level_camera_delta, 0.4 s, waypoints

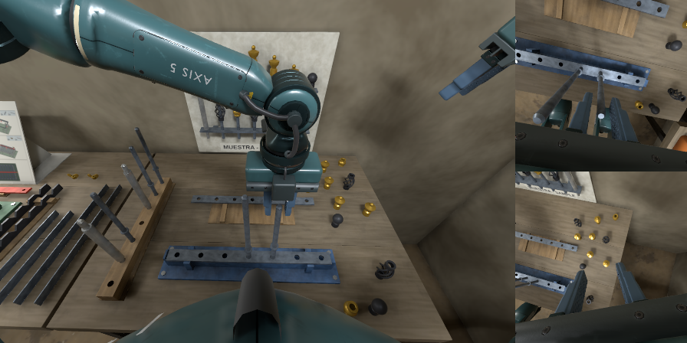R 376 145 379, -18 91 38, 91 0 42, 44. L 39 312 230, 1 100 0, 100 -1 -3, 26. Base. Head 0 43. Camera 564, 0 69 73, 100 0 0

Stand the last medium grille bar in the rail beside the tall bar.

R500500500 L478454516500500500500 B500500500
